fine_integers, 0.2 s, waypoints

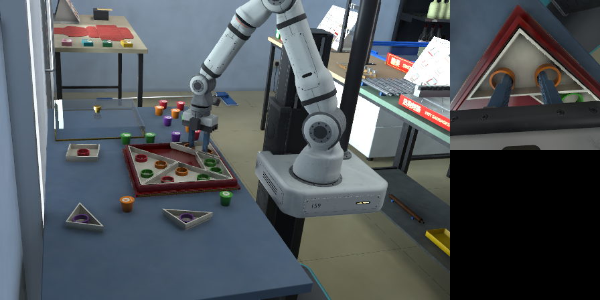R -184 -320 817, 0 0 -100, 68 74 0, 41. Base. Camera 1274 -683 1478, -87 27 -40, 26 96 9
-18402,-31972,81651,11385,29240,36,4126,0,0,0

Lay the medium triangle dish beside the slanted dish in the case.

-18420,-31967,81191,11385,29242,34,3188,20,-1,-1
